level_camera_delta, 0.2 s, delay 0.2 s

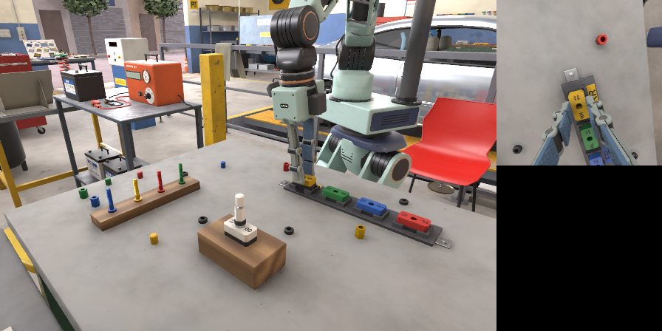R 116 271 603, 12 99 1, 67 -9 73, 25. Base. Camera 1201, 0 39 92, 100 1 0

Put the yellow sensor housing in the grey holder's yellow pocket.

R503505500499500514475 B500500500
